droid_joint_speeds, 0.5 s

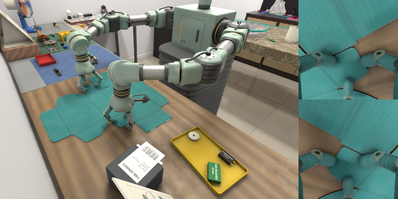R joints 90 24 -97 59 -111 97 93, 636 -181 3, 0 10 -100, -3 99 10, 44, tips 0 -32 133, 26 15 133, -26 15 132. L joints 87 21 -90 61 -119 101 100, 629 141 4, 0 -10 -99, -2 99 -10, 45, tips 0 31 134, 26 -15 132, -26 -15 132. Torso joints 245. Base. Camera 874 622 512, -50 -63 -60, -79 62 1

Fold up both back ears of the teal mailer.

[0.03, 0.00, 0.00, 0.01, 0.00, 0.03, -0.01, 0.71, 0.000, 0.003, -0.001, 0.000, 0.000, 0.000, 0.000, 0.000, 0.000, 0.03, 0.00, 0.00, 0.02, 0.00, 0.02, 0.01, 0.70, 0.000, -0.002, -0.001, 0.000, 0.000, 0.000, 0.000, 0.000, 0.000, 0.000, 0.000, 0.000, 0.000]
